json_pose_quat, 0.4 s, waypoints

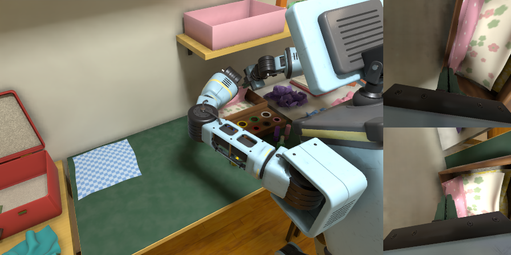R 733 -62 128, 66 0 -75, -75 0 -66, 2. L 733 120 129, 66 -1 -75, -75 0 -66, 2. Base. Camera -156 632 762, 72 -31 -63, -44 -89 -7
{"right": {"position": [0.733, -0.062, 0.128], "rotation": [0.248, -0.661, 0.664, -0.248], "gripper": 0.002}, "left": {"position": [0.733, 0.120, 0.129], "rotation": [0.247, -0.662, 0.662, -0.252], "gripper": 0.002}, "base": [0.000, 0.000, 0.000]}

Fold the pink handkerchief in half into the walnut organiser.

{"right": {"position": [0.704, -0.062, 0.110], "rotation": [0.220, -0.671, 0.674, -0.217], "gripper": 0.000}, "left": {"position": [0.704, 0.121, 0.111], "rotation": [0.218, -0.672, 0.673, -0.221], "gripper": 0.000}}
